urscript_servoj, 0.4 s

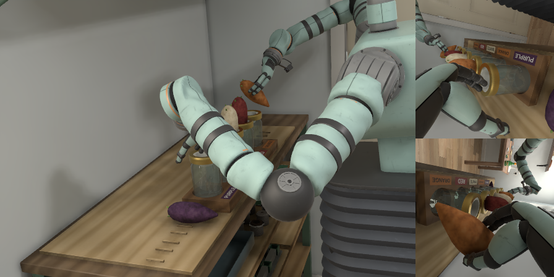R joints 103 104 -111 117 -31 42 32, 447 -287 193, 67 24 -71, -34 94 0, 45, tips 13 9 105, 18 66 105, 3 67 105. L joints 26 58 3 115 129 -101 -46, 439 265 169, 48 -14 -86, 27 96 0, 65, tips 12 -1 105, 17 -78 106, 4 -78 106. Torso joints 257. Base. Camera -17 1247 539, 37 -88 -30, -93 -36 -9
servoj([1.8032, 1.8165, -1.9374, 2.0463, -0.5493, 0.7295, 0.5514]) # right
rq_move(113) # right
set_thumb([0.013, 0.009, 0.105]) # right
set_index([0.018, 0.066, 0.105]) # right
set_middle([0.003, 0.067, 0.105]) # right
servoj([0.4504, 1.0086, 0.0498, 2.0083, 2.2541, -1.7694, -0.8054]) # left
rq_move(50) # left
set_thumb([0.012, -0.001, 0.105]) # left
set_index([0.017, -0.078, 0.106]) # left
set_middle([0.004, -0.078, 0.106]) # left
set_torso([0.257])
set_base([0.000, 0.000, 0.0000])

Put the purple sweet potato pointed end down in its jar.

servoj([1.7243, 1.8632, -1.8668, 2.1091, -0.2192, 0.7073, 0.0610]) # right
rq_move(160) # right
set_thumb([0.013, 0.026, 0.103]) # right
set_index([0.018, 0.055, 0.104]) # right
set_middle([0.003, 0.061, 0.104]) # right
servoj([0.5370, 1.0836, -0.1233, 1.8306, 2.3047, -1.8112, -0.6589]) # left
rq_move(51) # left
